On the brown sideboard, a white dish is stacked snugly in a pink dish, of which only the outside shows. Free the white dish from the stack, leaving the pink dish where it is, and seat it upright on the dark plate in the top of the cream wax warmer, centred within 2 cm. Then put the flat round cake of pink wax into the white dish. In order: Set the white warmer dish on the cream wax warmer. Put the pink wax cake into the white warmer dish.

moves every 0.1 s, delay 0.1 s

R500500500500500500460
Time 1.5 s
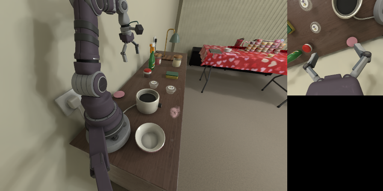C539 R484539370515599504450511414092e465491324

R501502497499498500460
R502505491497496501460
R504509484495493502500
R505512477492491502460
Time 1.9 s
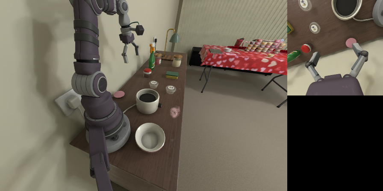C539 R484540368514599502452509413082e466491324

R507516471490488503460
R508519465488486503460
R510521462487484504462
R510521460486483504500
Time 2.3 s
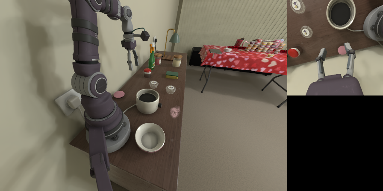C539 R487545358511599493465497406046e467489319

R510521460486483504500
R510521459486483504500
R510522459486483504500
R510522459486483504500
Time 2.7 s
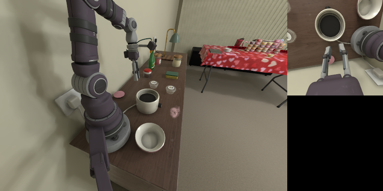C539 R490553345509597479485481403022e468488316

R510521459486483503500
R510521460486483503500
R510520461486483503500
R509520463486484504500
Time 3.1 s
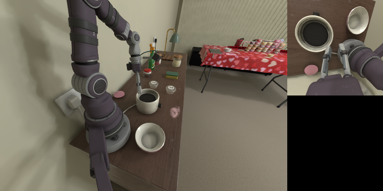C539 R494560331511593466505465407022e468488315

R509520465488485503500
R508521467489487503500
R508522471492490502500
R507522475494493501500
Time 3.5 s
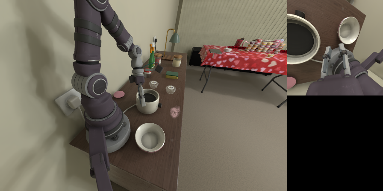C539 R497567319514588455522453415022e471489318

R505521481497496501500
R504519486
R503514491499499500500
hold
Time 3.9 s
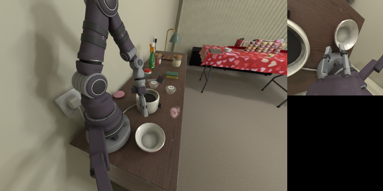C539 R499574312516586452527450418022e475491322

hold
hold
R500501500
R500505496500501500500
R501510492500502500500
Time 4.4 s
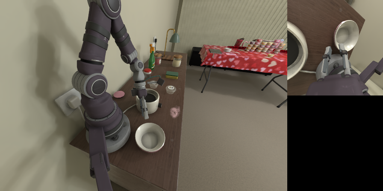C539 R499576311516586452527449418022e476493323

R502514489500503500500
R502515489
R502513491
R501509494
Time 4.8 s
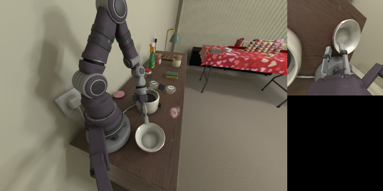C539 R500580308515586451525449418022e479495325

R501505497
hold
hold
R500500500501500500478
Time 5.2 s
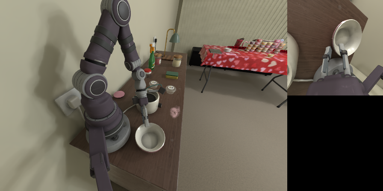C539 R500582307515586451525449418022e481496327

hold
hold
hold
hold
hold
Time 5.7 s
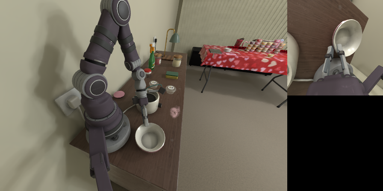C539 R500582307515586452525450417004e481496326

hold
hold
hold
R500499500
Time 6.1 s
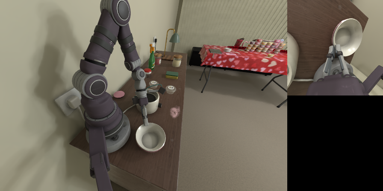C539 R500582307515586452525450417003e481496326

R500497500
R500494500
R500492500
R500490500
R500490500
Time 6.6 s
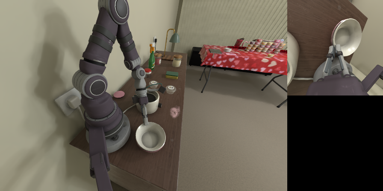C539 R500581307515587452525450417003e480495325

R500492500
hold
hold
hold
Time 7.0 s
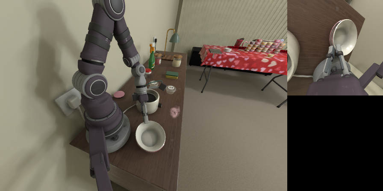C539 R500578307515586452525450417005e478493323

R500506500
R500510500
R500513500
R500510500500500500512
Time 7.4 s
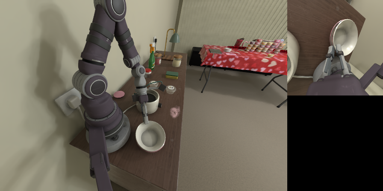C539 R500579307515586452525449417006e479494324

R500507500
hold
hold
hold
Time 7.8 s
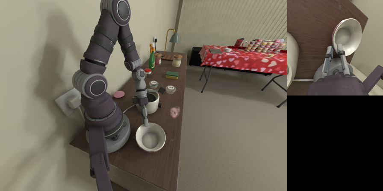C539 R500582307515586452525449417016e481496326

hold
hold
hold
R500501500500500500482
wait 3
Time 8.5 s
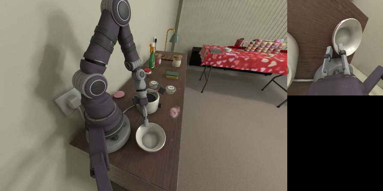C539 R500583307515586452525449417010e481496326

hold
hold
hold
R500499500
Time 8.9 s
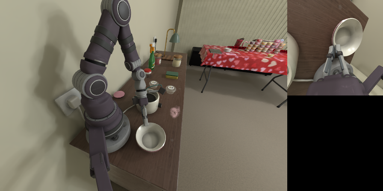C539 R500582307515586452525449417003e481496326

R500497500
R500494500
R500492500
R500490500
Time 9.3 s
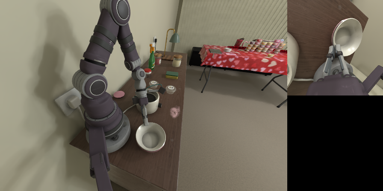C539 R500581307515586452525450417003e480495325

R500490499
R500492499
hold
hold
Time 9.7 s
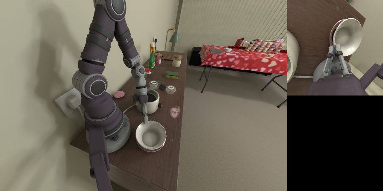C539 R500579307515586452525450417003e479494323

hold
R501492504499502500500
R501483507499504500500
R502472511500506500500
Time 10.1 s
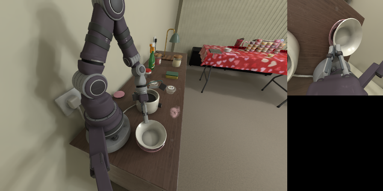C539 R500577307514586451524449417003e478493323

R502466514500508499500
R504460521500511499500
R505459530500514500500
R506468543500516500500
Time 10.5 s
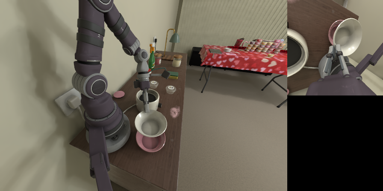C539 R501563314508586450513449415003e473489318

R507480554500518500500
R508492560500518500500
R508497562501518500500
R508499559501518500500e506537543
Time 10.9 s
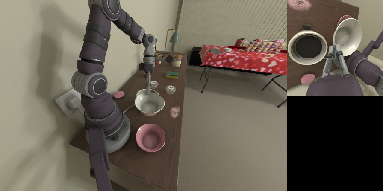C539 R504558333497586449495449414003e476496330

R508500555501516499500e507540537
R508503548500514499500e512540528
R507508541499511499500
R505516530499509500500
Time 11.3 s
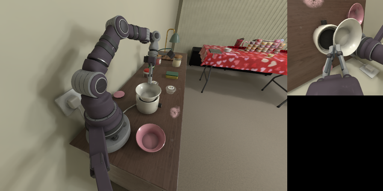C539 R506558349489587451481450415003e477506339

R504521519500506500500
R502523510
R502521505
R501516502
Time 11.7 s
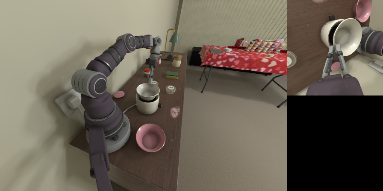C539 R507565356486587452476450417003e482518343

R500512500500501500512
R500507500
hold
hold
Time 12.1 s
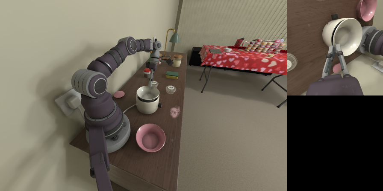C539 R507569356486587452475450417011e483520344

hold
hold
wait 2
R500493503501501500500
R499485505503502500540
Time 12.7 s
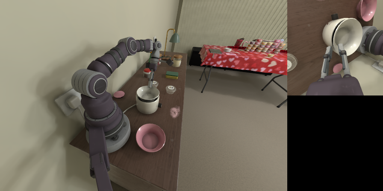C539 R507569356486587452475450417018e483521344

R495480508506505500540
R488481509509508501540
R478489508512512502540
R469497506514514502540
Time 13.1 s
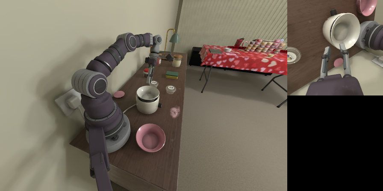C539 R504563359483590460470456415030e483517343

R466503503514514502540
R466505500512512501540e515469467
R467505500512511501532e522476461
R464505502513512501500e525482458
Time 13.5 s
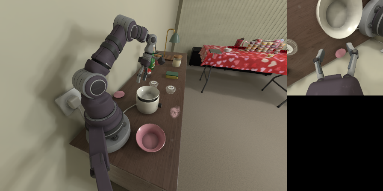C539 R494564359475594478457469415065e484506335

R461506504515513501500
R459510504517515501500
R458514504517515502500
R459519504517515502500
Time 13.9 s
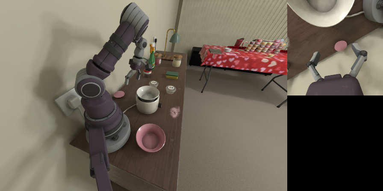C539 R481567360474596498443483419084e492501322

R460522504516514503500
R463524503514512503500
R467524503512510503500
R473525503509508503500
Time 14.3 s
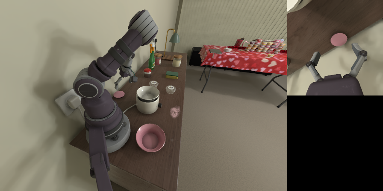C539 R469575361474594520431496427084e498504317

R480525504506506502500
R487523503
R492518502502501501500
R496511501
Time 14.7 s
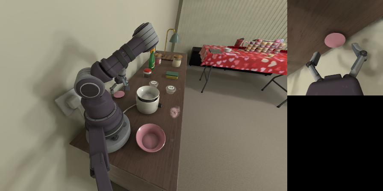C539 R462583362474592528427500432084e499510322

hold
hold
hold
R499507502
R498514504e502515509
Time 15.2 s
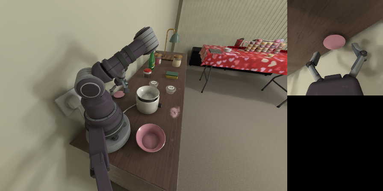C539 R461585363473592529427500432084e500512324

R497519505
R497519504
R497516503
R498512502
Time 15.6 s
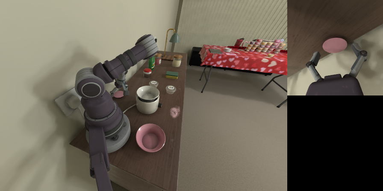C539 R461590364473592529427500432084e500518327

hold
hold
hold
R500500500500501500476
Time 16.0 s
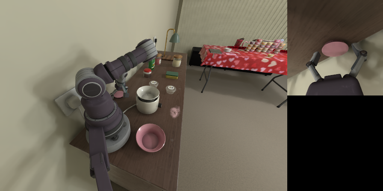C539 R460593364473592529427500432084e500520329

hold
hold
hold
hold
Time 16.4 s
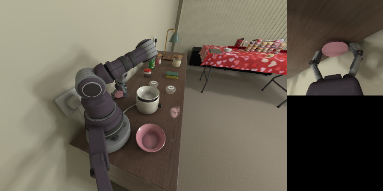C539 R460593364473592529426500433068e500520329

hold
hold
hold
R500500500500500500490
R500497500
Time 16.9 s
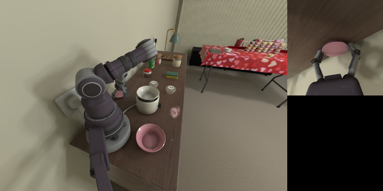C539 R460593364473592529426500433067e500520329

R500492500
R500485500
R500481500
R500485500
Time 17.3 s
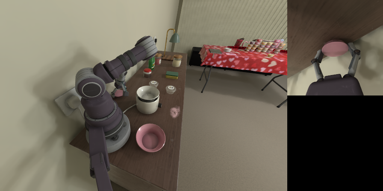C539 R460590364473592529426500433067e500518328

hold
hold
hold
R504490499500499497500
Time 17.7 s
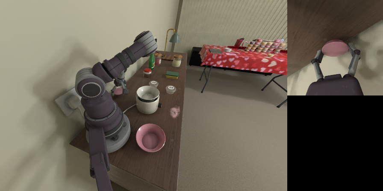C539 R460587364473592529426500433067e499515327

R508480497500499495500
R514468494500499492500e493471482
R517461492500500490500
R522454490500500488500
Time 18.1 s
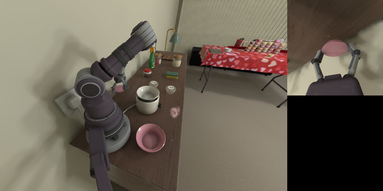C539 R463580363479593529427505432067e498509324

R526451488500500486500
R535456483500500484500e480469457
R544465479500500483500
R552478476500499482500
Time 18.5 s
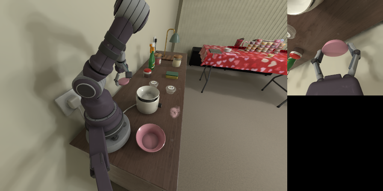C539 R475563358496595530429519432067e491495307

R556488474499499482500
R556494473499500483500
R554497474500500484500
R549503477500500486500
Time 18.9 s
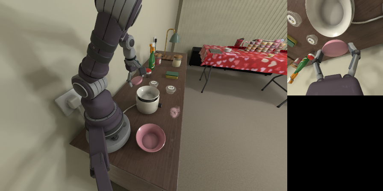C539 R493559349515594530435532431067e489494295

R542510481500500487500
R530519486500500491500
R518525492500500494500
R508527496
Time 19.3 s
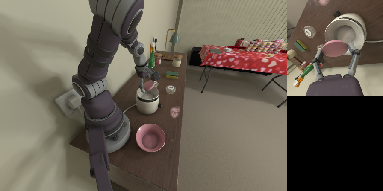C539 R504563344525592530439539431067e490495292

R503524498e517512509
R500518499
R500512500
R500507500
